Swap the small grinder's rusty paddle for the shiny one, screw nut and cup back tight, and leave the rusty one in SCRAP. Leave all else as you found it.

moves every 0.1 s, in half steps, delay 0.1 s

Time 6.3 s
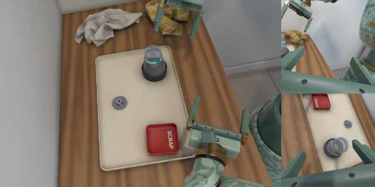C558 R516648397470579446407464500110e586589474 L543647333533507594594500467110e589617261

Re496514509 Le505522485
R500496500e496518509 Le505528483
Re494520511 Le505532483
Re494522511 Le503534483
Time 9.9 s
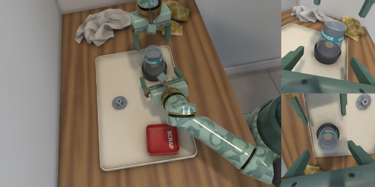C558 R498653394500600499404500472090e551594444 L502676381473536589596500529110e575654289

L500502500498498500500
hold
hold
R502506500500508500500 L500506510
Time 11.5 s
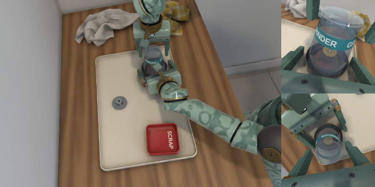C558 R499667395500600500400500501077e552600443 L499686397472537589595500530110e571652306

R500498500500500500460 L502498500500500500460
R502498500500500500490 L502498500500500500490
R502498500500500500490 L502498500500500500490
R502498500500500500490 L502498500500500500490
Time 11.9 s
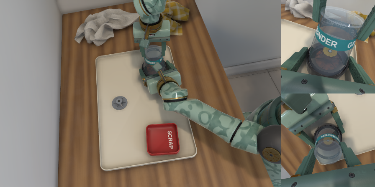C558 R499667395499600500400499501057e552600443 L499686397472537589595500530093e571652305

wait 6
R502496500 L502496500
hold
hold
hold
R502498500500450500500
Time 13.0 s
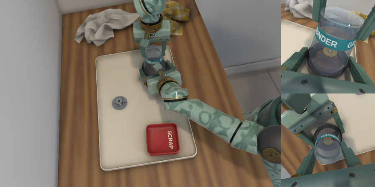C558 R499666395499600500400499501057e552599443 L499685397472537589595500530093e571652305

R502498500500402500500
R504498499500382500500
R502496500500380498500
R502496500502380498500
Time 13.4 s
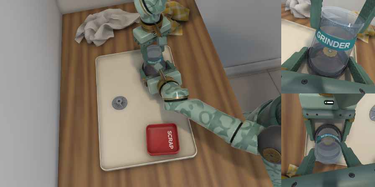C558 R499666395499600500430500429057e553603443 L499685397472537589595500530093e571652305

R502498500502382500500
R502498500500382500500
R502498500500384498500
R502498500502384500500
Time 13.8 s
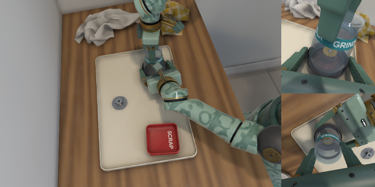C558 R499666395499600500511500401057e553607443 L499685397472537589595500530093e571652305

R502498500502384500500
R502498502502382500500
R502498502502382500500
R502498502502382500500
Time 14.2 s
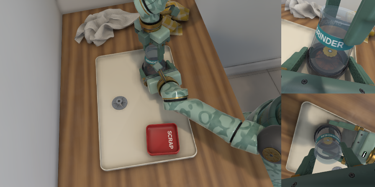C558 R499666395499600500584501445057e554610443 L499685397472537589595500530093e571652305

R502498500502382500500
R502498500502384500500
R502498502502384500500
R502498502502384500500
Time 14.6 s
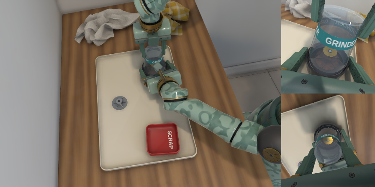C558 R499666395500600500595500530057e555613442 L499685397472537589595500530093e571652305

R500498502502382500500
R500496500500382500500
R502498500500384500500
R502498500500382502500
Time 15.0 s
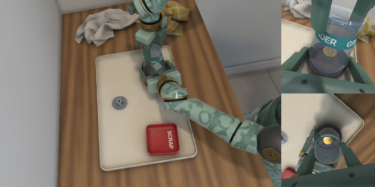C558 R499666395500600500537500593057e555616441 L499685397472537588595500530093e571652305

R502496500500382500500
R500496500500382500500
R502498500500382500500
R502498500500384500500
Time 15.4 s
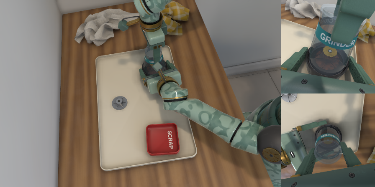C558 R499666395500600500451500587057e556618439 L499685397472537588595500530093e571652305

R502498500500390500500
R502498500500432500500
R502498500500476500511
hold
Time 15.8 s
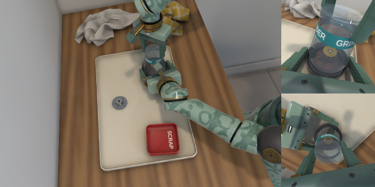C558 R499665395499600500414499551062e556619439 L499685397472537588595500530093e571652305

R502498500500500500500
hold
R500498500500508500500
R500498500500548500500
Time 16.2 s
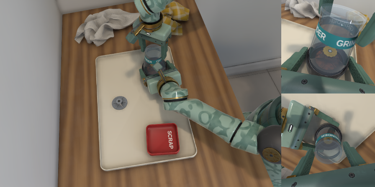C558 R499665395499600500415499553068e556619439 L499685397472537588595500530093e571652305

R502498500500592500500
R502498500500612502500
R502498500500606502500
R502498500500566500500
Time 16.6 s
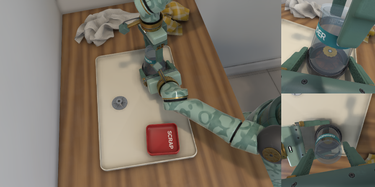C558 R499665395499600501473499596068e556617440 L499685397472537588595500530093e571652305

R502498500500524500460
R502498500500504500460
R502500502500500500460
R500500500500500500490
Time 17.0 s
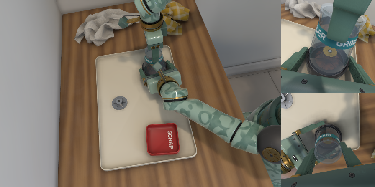C558 R499665395499600500484499599057e556617440 L499685397472538588595500530093e571652305

R500498500500492500490
R502498500500452500490
R502498500500408500500
R502498500500388500500
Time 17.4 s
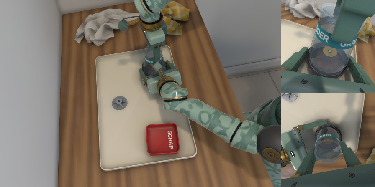C558 R499665395499600500451499587057e556618440 L499685397472537588595500530093e571652305

R502498500500392500500
R502494500500432500500
R502490500
hold
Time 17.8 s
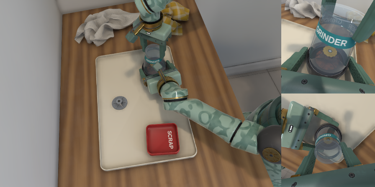C558 R499664395499600500414499551057e556619439 L499685397472537589595500530093e571652305

hold
R500498500
hold
hold
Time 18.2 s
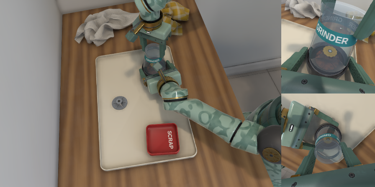C558 R499664395499600500414499551057e556618439 L499685397472537588595500530093e571652305

hold
R502484500
R504468499500502500500
R511456502500512500500
R519452504500530500500
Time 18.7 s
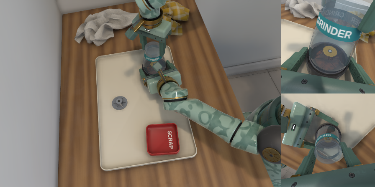C558 R499660395499600500415499553057e555616441 L499685397472537589595500530093e571652305

R534464507500556500500
R548480513500580500500
R554496513500592498500
R554504513500594498500
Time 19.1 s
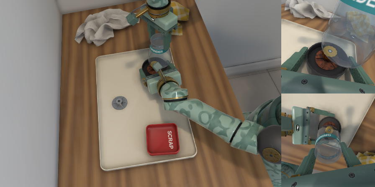C558 R507654397498600501448499586057e557611450 L499685397472537589595500530093e571652305

R553506511500596500500
R553506511500596500500
R555508511498596498500
R553510511498596498500
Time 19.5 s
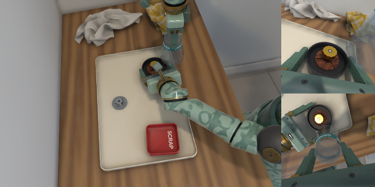C558 R518655400499600501517500598057e561607460 L499685397472537589595500530093e571652305

R549512510500596500500
R543518509500596500500
R534526507500594498500
R527532505500594498500e511508512
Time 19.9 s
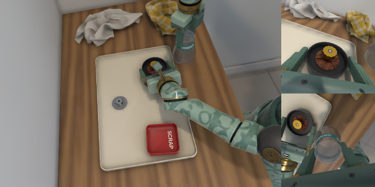C558 R528659402499600500578501562057e564604466 L499685397472537589595500530093e571652305

R523534503500584500500
R517534505500570500500
R511532502500544500500
R506528501500518500500
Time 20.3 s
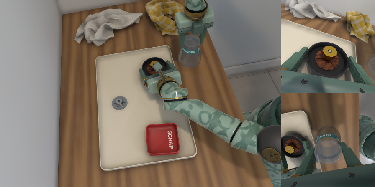C558 R532667403500600500600500509057e566607467 L499685397472537588595500530093e571652305

R504522499
R502514500
R502506500
hold
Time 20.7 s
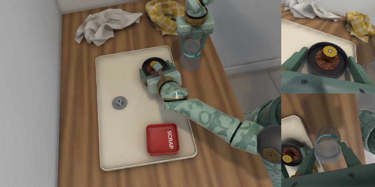C558 R533671403500600500600500506057e567609467 L499685397472537588595500530093e571652305

hold
R500498500500502500519
hold
hold
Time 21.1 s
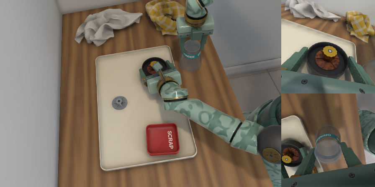C558 R533671403500600500600500505076e566609467 L499685397472537588595500530093e571652305

hold
R502498500
R502486500500512502500
R500474500500528502500
R493462497500548500500
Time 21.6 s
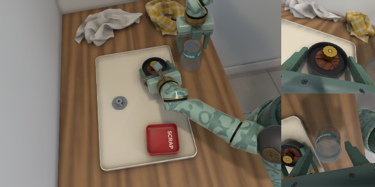C558 R533670403499600501600501498076e566607467 L499685397472537589595500530093e571652305

R485456495500568500500
R470470492500580500500
R455488489500586500500
R444498487500590500500
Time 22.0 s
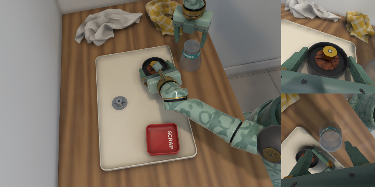C558 R528663402499600501586501448076e562601464 L499685397472537588595500530093e571652305

R442504486498590500500
R442512486498588502500
R439518484500590502468
R438522484500590502500
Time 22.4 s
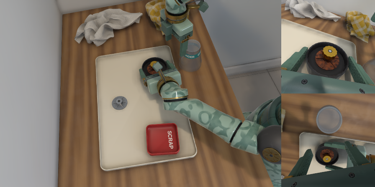C558 R515665399500600500534501406074e556599455 L499685397472537588595500530093e571652305

R438526484500588502500
R446532487500580502500
R459536490498570502500
R474530495498550502500
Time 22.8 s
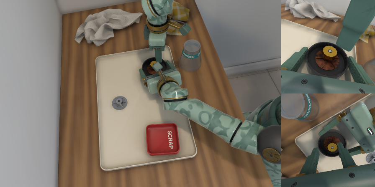C558 R502671395500600501471501404044e552601444 L499685397472537588595500530093e571652305

R487524497500530502500
R495512497500514502500
R500504500
hold
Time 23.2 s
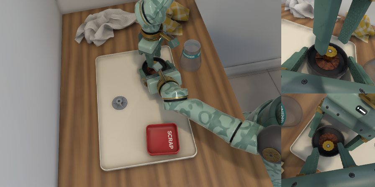C558 R499675395499600501452500412044e552603441 L499685397472537589595500530093e571652305

hold
R500504500500500500500
R500512500500502500500
R502524500500504500500
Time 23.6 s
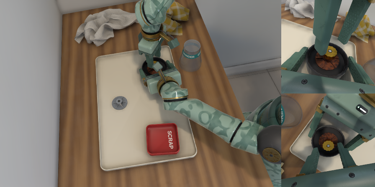C558 R499676395499600500452500412044e552604441 L499685397472537588595500530093e571652305

R502530500500504500500
R502526498500504500500
R502518498
hold
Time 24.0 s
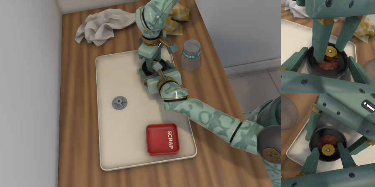C558 R499682395500600500449500414044e552607439 L499685397472537588595500530093e571652305

R500500502500502502460
R500498500500502502460
R502498500500500500472
hold
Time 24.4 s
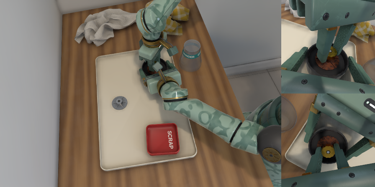C558 R499683395499600501449500414028e552607439 L499685397472537589595500530093e571652305

R502498500500492500500
R500498500500452500500
R500498500500410500500
R502498500500390500500
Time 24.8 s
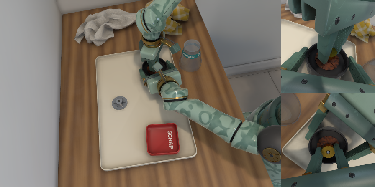C558 R499683395499600500481500402028e553609440 L499685397472537588595500530093e571652305

R502498500500388500500
R502498500500388500500
R502498500500386500500
R500498500500386500500
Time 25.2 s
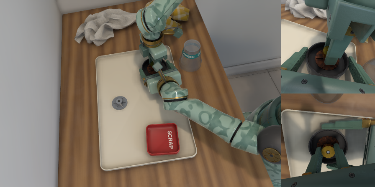C558 R499683395499600500562501421028e554612440 L499685397472537588595500530093e571652305

R500498500502386500500e501504496
R502498498502388500500
R502498498500388500500
R502498500500386500500
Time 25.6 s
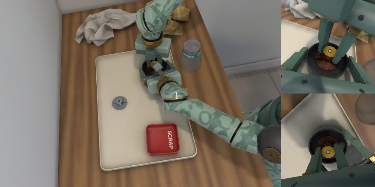C558 R499683395499600501600501495028e554613439 L499685397472537589595500530093e571652305

R502498500500386500500
R502498500500386500500
R502498498500388500500
R502498500500386500500e500502500
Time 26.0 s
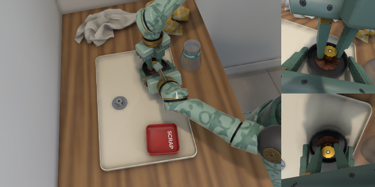C558 R499682395499600500569500572028e555616439 L499685397472537589595500530093e571652305

R502498500500386500500
R502498500500386500500
R502498500500388500500
R502498500500388500500
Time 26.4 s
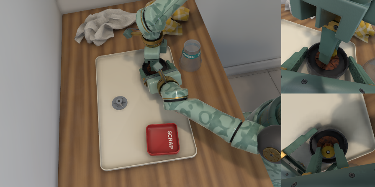C558 R499682395499600500490500600028e556617439 L499685397472537589595500530093e571652305

R502498500500386500500
R502498500500386500500
R502498500500394500500
R502498500500434500500
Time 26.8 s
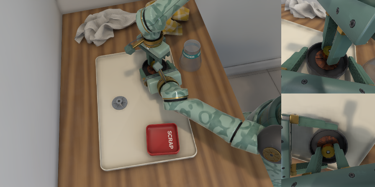C558 R499682395499600500420499560028e556618439 L499685397472537588595500530093e571652305

hold
hold
R502498500500500500500
R502498500500500500510
R502498500500500500509
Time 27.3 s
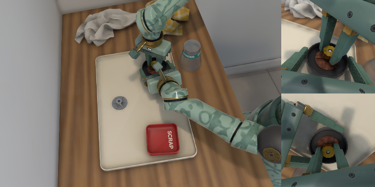C558 R499682395499600500414499551028e556619439 L499685397472537589595500530093e571652305

hold
hold
R500498502500508500500
R500498502500546500500e496492503
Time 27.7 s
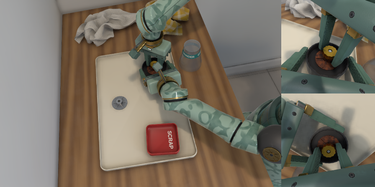C558 R499682395499600500414499552037e556619439 L499685397472537588595500530093e571651305

R502498500500586500500
R502498500500604502500
R502500500500608502500
R502500500500606500500
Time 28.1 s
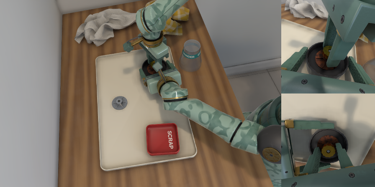C558 R499682395499600501462499592037e556617439 L499685397472537589595500530093e571652305

R500498500500608500500
R500498500500608500500e496488501
R502498500500608502500
R502498500500608502500
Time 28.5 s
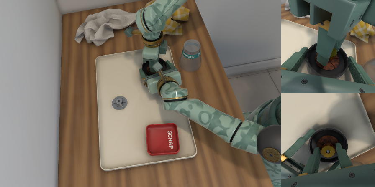C558 R499682395500600501531500595037e555616439 L499685397472537588595500530093e571652305

R502498500500608500500
R500498500498608500500
R500498500500608500500
R502498500500608500500e494486501
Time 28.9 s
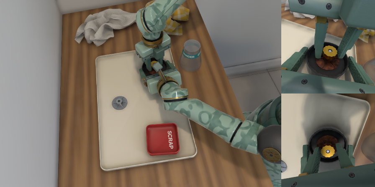C558 R499682395499600500594501533037e555614439 L499685397472537588595500530093e571652305

R502498500500608500500
R502500500500608500500
R502500500500608500500
R502498500500608502500
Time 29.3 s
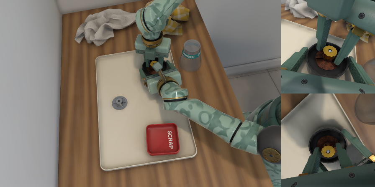C558 R499683395500600501589501454037e554612440 L499685397472537588595500530093e571652305

R500498500500600502500
R500498500500562500500
R502498500500522500500
R502498500
